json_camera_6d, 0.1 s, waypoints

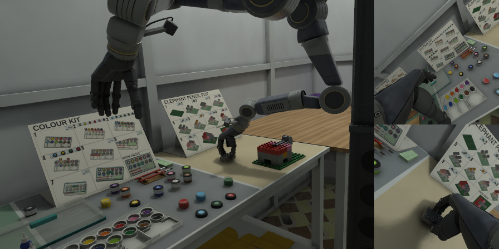R 176 132 1226, 9 97 21, -64 -10 76, 25, tips 15 28 124, 24 69 125, 6 68 124, -10 40 61, -21 40 55. L -140 -29 637, 9 97 21, 65 10 -75, 96, tips 15 12 123, 21 -106 124, 4 -106 125, -13 -107 122, -28 -104 102. Base. Camera 422, -9 -97 -21
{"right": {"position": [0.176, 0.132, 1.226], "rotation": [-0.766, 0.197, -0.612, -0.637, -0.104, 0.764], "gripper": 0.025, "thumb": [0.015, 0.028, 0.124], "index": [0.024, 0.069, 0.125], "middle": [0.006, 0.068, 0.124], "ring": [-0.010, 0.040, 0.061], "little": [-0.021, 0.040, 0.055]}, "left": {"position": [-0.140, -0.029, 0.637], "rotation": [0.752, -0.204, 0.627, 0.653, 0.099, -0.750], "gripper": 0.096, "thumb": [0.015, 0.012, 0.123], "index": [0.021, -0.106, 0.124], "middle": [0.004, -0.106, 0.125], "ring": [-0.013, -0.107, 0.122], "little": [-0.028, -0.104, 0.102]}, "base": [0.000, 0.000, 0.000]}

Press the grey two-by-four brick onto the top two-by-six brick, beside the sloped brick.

{"right": {"position": [0.173, 0.103, 1.220], "rotation": [-0.772, 0.194, -0.605, -0.630, -0.110, 0.769], "gripper": 0.011, "thumb": [0.019, 0.060, 0.110], "index": [0.022, 0.050, 0.119], "middle": [0.005, 0.051, 0.117], "ring": [-0.010, 0.040, 0.059], "little": [-0.020, 0.040, 0.055]}, "left": {"position": [-0.140, -0.029, 0.637], "rotation": [0.747, -0.202, 0.633, 0.659, 0.104, -0.745], "gripper": 0.096, "thumb": [0.015, 0.012, 0.123], "index": [0.021, -0.106, 0.124], "middle": [0.004, -0.106, 0.125], "ring": [-0.013, -0.107, 0.122], "little": [-0.028, -0.104, 0.102]}, "base": [0.000, 0.000, 0.000]}
